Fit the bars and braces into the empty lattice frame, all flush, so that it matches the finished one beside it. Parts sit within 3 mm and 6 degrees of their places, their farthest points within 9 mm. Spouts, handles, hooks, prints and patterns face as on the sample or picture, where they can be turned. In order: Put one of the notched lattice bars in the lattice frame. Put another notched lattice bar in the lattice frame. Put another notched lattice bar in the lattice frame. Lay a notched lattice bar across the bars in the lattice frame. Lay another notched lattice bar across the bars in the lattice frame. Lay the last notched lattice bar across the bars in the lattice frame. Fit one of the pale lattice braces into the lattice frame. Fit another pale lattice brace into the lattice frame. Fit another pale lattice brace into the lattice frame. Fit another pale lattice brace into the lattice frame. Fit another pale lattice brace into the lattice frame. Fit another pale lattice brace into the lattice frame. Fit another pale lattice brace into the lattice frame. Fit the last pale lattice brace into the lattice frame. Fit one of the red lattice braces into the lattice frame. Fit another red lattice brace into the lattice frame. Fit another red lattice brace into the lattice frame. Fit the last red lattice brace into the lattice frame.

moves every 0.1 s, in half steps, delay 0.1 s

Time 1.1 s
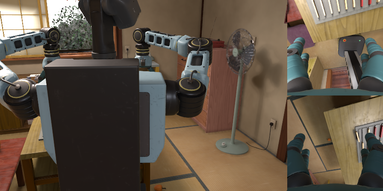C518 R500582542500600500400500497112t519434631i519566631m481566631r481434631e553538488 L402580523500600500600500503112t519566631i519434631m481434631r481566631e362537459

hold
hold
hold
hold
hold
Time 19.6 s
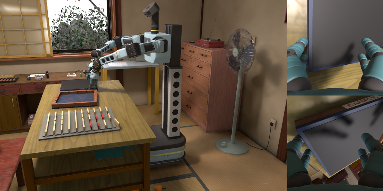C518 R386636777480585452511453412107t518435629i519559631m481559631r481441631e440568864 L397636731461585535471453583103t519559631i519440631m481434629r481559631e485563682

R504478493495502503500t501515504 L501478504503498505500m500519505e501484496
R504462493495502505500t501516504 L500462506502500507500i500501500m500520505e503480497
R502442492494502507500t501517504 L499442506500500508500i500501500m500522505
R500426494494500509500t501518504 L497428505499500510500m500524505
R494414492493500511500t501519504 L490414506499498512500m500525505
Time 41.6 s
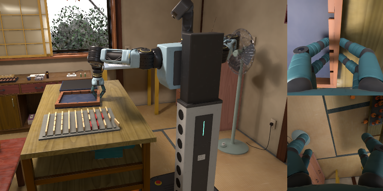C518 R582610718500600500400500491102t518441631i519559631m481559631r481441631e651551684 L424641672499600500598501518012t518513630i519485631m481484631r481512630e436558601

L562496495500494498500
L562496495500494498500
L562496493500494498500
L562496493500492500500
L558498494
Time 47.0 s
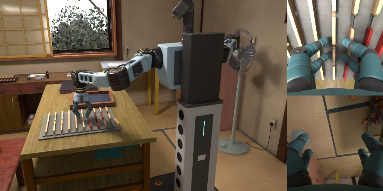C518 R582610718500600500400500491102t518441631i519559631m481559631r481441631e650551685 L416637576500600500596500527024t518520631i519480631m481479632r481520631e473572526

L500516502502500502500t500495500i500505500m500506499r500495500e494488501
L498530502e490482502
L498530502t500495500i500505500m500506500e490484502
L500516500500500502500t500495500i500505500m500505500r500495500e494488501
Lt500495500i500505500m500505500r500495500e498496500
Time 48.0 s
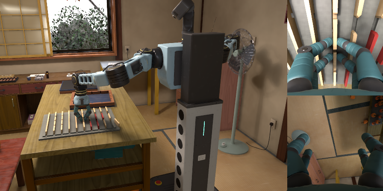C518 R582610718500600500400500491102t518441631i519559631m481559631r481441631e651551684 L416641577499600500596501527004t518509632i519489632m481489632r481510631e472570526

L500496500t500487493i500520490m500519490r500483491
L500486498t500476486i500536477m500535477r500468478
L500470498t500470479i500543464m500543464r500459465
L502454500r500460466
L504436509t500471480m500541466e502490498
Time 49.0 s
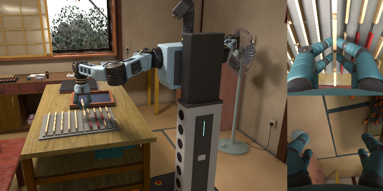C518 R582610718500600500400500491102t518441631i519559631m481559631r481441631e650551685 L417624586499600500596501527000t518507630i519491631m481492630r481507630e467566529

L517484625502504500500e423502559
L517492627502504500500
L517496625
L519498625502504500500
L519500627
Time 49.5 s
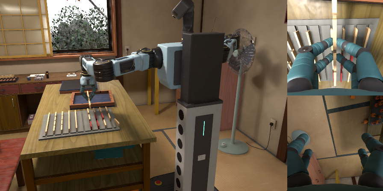C518 R582610718500600500400500491102t518441631i519559631m481559631r481441631e651551684 L420622612499600500597501524000t518507630i519491631m481492630r481507630e450565543

L519500627502504502500
L519498627502504502500
L519498627
L519500627502504502500
L519506625502504502500
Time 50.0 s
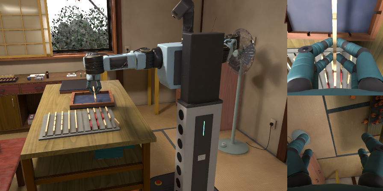C518 R582610718500600500400500491102t518441631i519559631m481559631r481441631e651551684 L423622638499600501598501522000t518507630i519491631m481492630r481507630e438562566

L518522621
L516538615504504501500
L513546598
Re498498500 L510546578504504501500e499500582
L507538552
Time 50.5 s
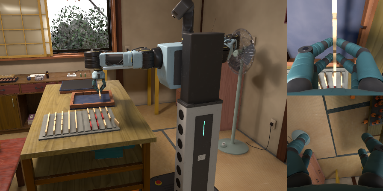C518 R582611718500600500400500491102t518441631i519559631m481559631r481441631e651551684 L427628662499600501598501519000t518507630i519491631m481492630r481507630e435561588

L505526532
L501514514t500472481i500542464r500460465
L501506504
hold
hold
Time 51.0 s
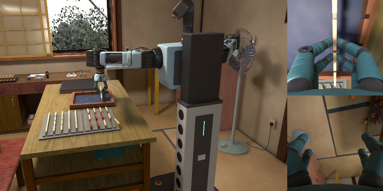C518 R582610718500600500400500491102t518441631i519559631m481559631r481441631e651551684 L427633668499600502598501518000t518507630i519491631m481492630r481507630e435561592

hold
L502504500
L502508498500498500500
L502510498
L501508494
L503506493
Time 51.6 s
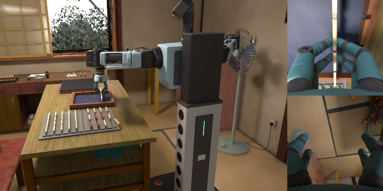C518 R582610718500600500400500491102t518441631i519559631m481559631r481441631e651551684 L427634668499600502598501519000t518507630i519491631m481492630r481507630e435562592

L502504491
L503504493498500500500
L501506496496500499500
L502506498
L502508500
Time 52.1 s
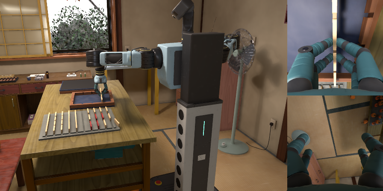C518 R582611718500600500400500491102t518441631i519559631m481559631r481441631e651551684 L427636667499600501598501519000t518507630i519491631m481492630r481507630e435562593

L502512498498500500500
L502516498
L502514498
hold
hold
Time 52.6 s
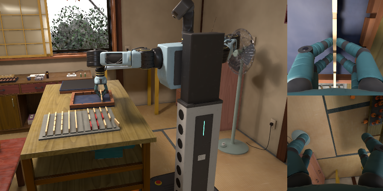C518 R582611718500600500400500491102t518441631i519559631m481559631r481441631e651551684 L427637668499600499598501519000t518507630i519491631m481492630r481507630e435563594

hold
hold
L502512498504500501500
L501520496506500501500t500472482i500542463
L501526496508500500500
L501524496
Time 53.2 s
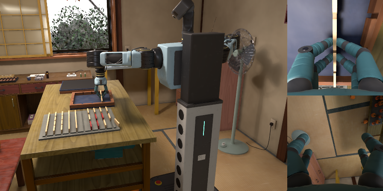C518 R582610718500600500400500491102t518441631i519559631m481559631r481441631e651551684 L427639668499600501598501519000t518507630i519491631m481492630r481507630e435563593

L502518498506502501500
hold
hold
hold
L502506498500500500500t500479488i500535475m500533477r500467476
L502502498t500492497i500514494m500513494r500488494
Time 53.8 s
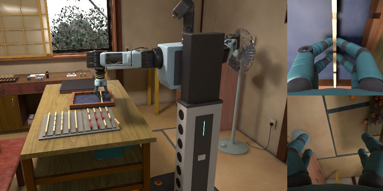C518 R582611718500600500400500491102t518441631i519559631m481559631r481441631e651551684 L427641668499600503598501519000t518507630i519491631m481492630r481507630e435563593

L502498498t500501500i500499500m500499500r500501500
L502492498t500503500i500497500m500497500r500503500
L500486498t500505500i500495500m500495500r500505500
L499480496t500511500i500490499m500490500r500511500
L497470488
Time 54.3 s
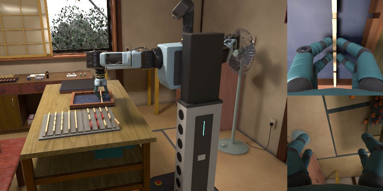C518 R582611718500600500400500491102t518441631i519559631m481559631r481441631e651551684 L427640667499600503598501519009t518512630i519487631m481487631r481512630e435563592

L493466475i500495500r500507501
L483468450500498500500m500498500
L473474424
L465482401
L459488386500498500500
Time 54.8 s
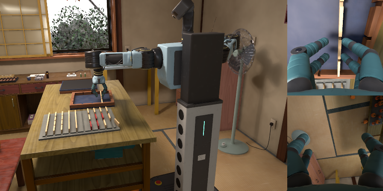C518 R582611718500600500400500491102t518441631i519559631m481559631r481441631e651551684 L424634659498600503598501520024t518520630i519480631m481480631r481520631e435562580

L456492379498496500500t500500501
L455496377
L455498377498496498500
L455500377e537506412
L455500377498498498500e538510420
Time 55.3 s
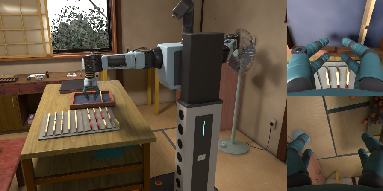C518 R582610718500600500400500491102t518441631i519559631m481559631r481441631e651551684 L414632634499600503598501522024t518520631i519480631m481480631r481520631e440563559

L455500377498498498500
L455500377
L455498377498496500500
L455498375e543506444
L455498375498496500500
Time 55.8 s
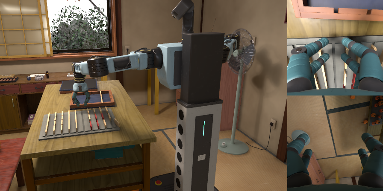C518 R582610718500600500400500491102t518441631i519559631m481559631r481441631e651551684 L405633608500600503597500523024t518520631i519480631m481480631r481520631e449564544

L455500377
L457502376498496500500
L458504382
L460506388496498501500e519504482
L465510403496498501500
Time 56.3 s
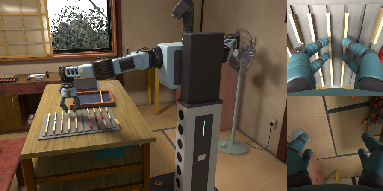C518 R582610718500600500400500491102t518441631i519559631m481559631r481441631e651551684 L395633583500600502597500526024t518520631i519480631m481480631r481520631e456564537

L473512422
L482514446498498500500
L491514467
L497510484
hold
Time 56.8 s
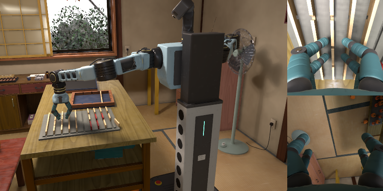C518 R582610718500600500400500491102t518441631i519559631m481559631r481441631e650551684 L390636569500600501596500527024t518520631i519480631m481480631r481520631e457565536

hold
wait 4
L502498502
hold
hold
hold
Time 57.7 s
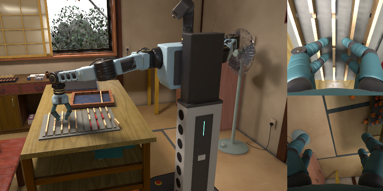C518 R582610718500600500400500491102t518441631i519559631m481559631r481441631e650551684 L390637569500600500596500527024t518520631i519480631m481480631r481520631e457565536

L502516498500498500500t500494500i500505500m500504500r500495500
L501530496
L501528496t500494500i500505500m500504500r500495500
L502516498t500494500i500505500m500504500r500495500
Lt500494500i500505500m500504500r500495500
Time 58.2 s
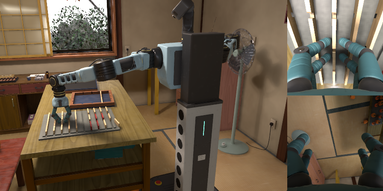C518 R582610718500600500400500491102t518441631i519559631m481559631r481441631e650551684 L390641569500600500596500527012t518513631i519485631m481484631r481515631e456565537

Lt500494500i500505500m500504500r500495500
Lt500494499i500505500m500504500r500495500
Lt500495500i500501500m500504501r500495500
Lt500499500m500504501r500495500
L500500498t500498499i500503499m500501499r500498499
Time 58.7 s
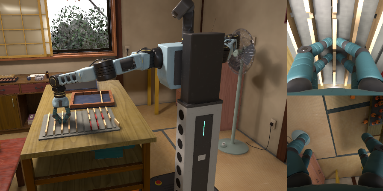C518 R582611718500600500400500491102t518441631i519559631m481559631r481441631e650551684 L390640569500600501596500527004t518508632i519488632m481488632r481508632e456565537

L500494498t500486493i500522489m500519490r500482490
L500486498t500475484i500537475m500534476r500467476
L502470500t500469478i500544463m500542465r500459465e505500495
L504454501r500461466e509498492
L506434509t500471479m500541466e509494492
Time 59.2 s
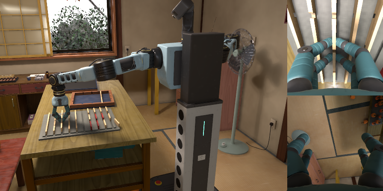C518 R582610718500600500400500491102t518441631i519559631m481559631r481441631e651551684 L390637569500600500596500527000t518506630i519490631m481490630r481506630e457565536

L507422523e502488498
L513424552e493486506
L521438581500502500500e481488516
L527456607e473496526
L532472622500504500500
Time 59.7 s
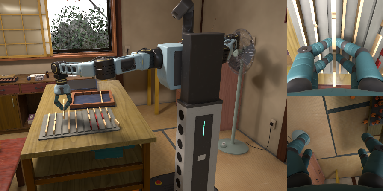C518 R582610718500600500400500491102t518441631i519559631m481559631r481441631e650551684 L392623581499600500596501527000t518505630i519490631m481490630r481506630e455563537

L534484630
L534492632502504500500
L535496634502504500500
L535498634
L535498634502504502500
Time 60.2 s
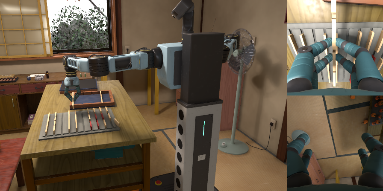C518 R582610718500600500400500491102t518441631i519559631m481559631r481441631e651551684 L399622609499600500597500524000t518505630i519490631m481490630r481506630e446562548

L534498632502504502500
L534498632
L535498634502504500500
L535502634502504500500
L534506632
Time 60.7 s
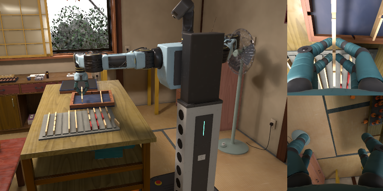C518 R582610718500600500400500491102t518441631i519559631m481559631r481441631e651551684 L405622637499600501598500522000t518505630i519490631m481490630r481506630e437561567

L533522628502504502500
L532536620e486504605
L526546603504504501500e491506594
L521546581502504502500e499506580
L514536554
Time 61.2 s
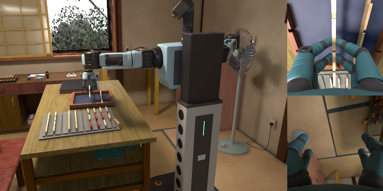C518 R582611718500600500400500491102t518441631i519559631m481559631r481441631e651551684 L411629661499600501598500519000t518505630i519490631m481490630r481506630e435563588

L509524533502502502500
L505514513
L503506503
hold
hold
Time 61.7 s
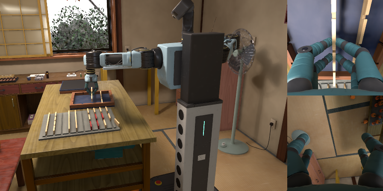C518 R582610718500600500400500491102t518441631i519559631m481559631r481441631e651551684 L412633665499600502598501519000t518505630i519490631m481490630r481506630e435563592

hold
L502502498
L503508495502498502500t500472480i500543462m500541465r500462467
L503510493
L503508493
L503506493
L503504493
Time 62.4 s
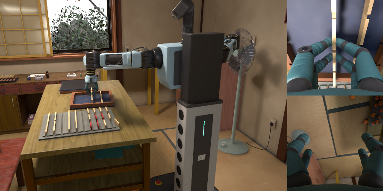C518 R582610718500600500400500491102t518441631i519559631m481559631r481441631e651551684 L412634665498600503598501519000t518506630i519490631m481490630r481506630e435564591

L503504495
L503504495498500498500
L502506498
L502508498496500499500
L502512498
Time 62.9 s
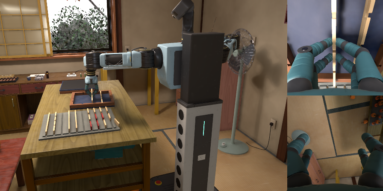C518 R582611718500600500400500491102t518441631i519559631m481559631r481441631e651551684 L412636664499600502598501519000t518506630i519490631m481490630r481506630e435564591

L502516498
L502514498
L502512498
hold
hold
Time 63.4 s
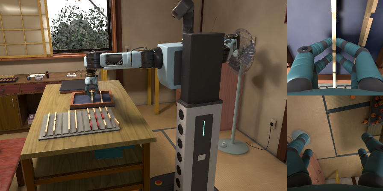C518 R582611718500600500400500491102t518441631i519559631m481559631r481441631e651551684 L412637664499600500598501519000t518506630i519490631m481490630r481506630e435565593

hold
L501514496504500501500t500472481r500462469
L501522496508500500500
L501528496508500500500
L501526496508500500500
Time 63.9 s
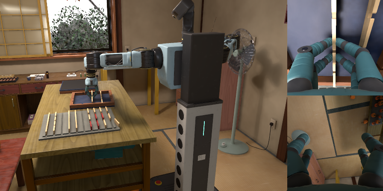C518 R582610718500600500400500491102t518441631i519559631m481559631r481441631e651551684 L412639664499600503598501519000t518506630i519490631m481490630r481506630e435565592

L502520498
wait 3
L502506498t500478487i500536474m500534476r500469479
L502502498t500492496i500514493m500513494r500488494
L502498498t500501500i500499500m500499500r500501500
L502492498t500503500i500497500m500497500r500503500
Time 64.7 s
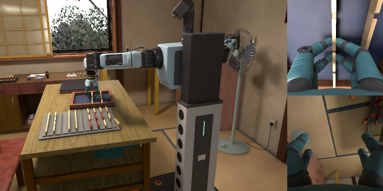C518 R582611718500600500400500491102t518441631i519559631m481559631r481441631e651551684 L412641664499600504598501519001t518506631i519489631m481490630r481507630e435565591

L502486498t500505500i500496500m500496500r500505500
L501478496t500513500i500490499m500488500r500512500
L499470486i500492499m500490500
L494466473t500507500i500495500m500496501r500508501
L484468444
